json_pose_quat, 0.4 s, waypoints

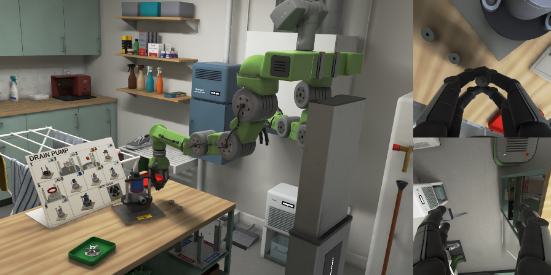R 465 -394 209, 0 0 -100, 0 100 0, 126, tips 18 -74 147, 18 74 147, -18 74 147, -18 -74 147. L 621 142 70, -1 0 -100, 83 55 -1, 0, tips 20 3 146, 18 -4 146, -18 -2 146, -18 4 146. Base. Camera -619 1205 759, 65 -72 -26, -73 -68 5
{"right": {"position": [0.465, -0.394, 0.209], "rotation": [0.001, 0.000, -1.000, -0.001], "gripper": 0.126, "thumb": [0.018, -0.074, 0.147], "index": [0.018, 0.074, 0.147], "middle": [-0.018, 0.074, 0.147], "ring": [-0.018, -0.074, 0.147]}, "left": {"position": [0.621, 0.142, 0.070], "rotation": [0.002, -0.474, -0.881, 0.003], "gripper": 0.000, "thumb": [0.020, 0.003, 0.146], "index": [0.018, -0.004, 0.146], "middle": [-0.018, -0.002, 0.146], "ring": [-0.018, 0.004, 0.146]}, "base": [0.000, 0.000, 0.000]}

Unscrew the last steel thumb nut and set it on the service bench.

{"left": {"position": [0.622, 0.141, 0.022], "rotation": [0.000, -0.737, -0.676, 0.002], "thumb": [0.019, -0.002, 0.143], "index": [0.018, 0.005, 0.142], "middle": [-0.018, 0.006, 0.142], "ring": [-0.018, -0.005, 0.142]}}
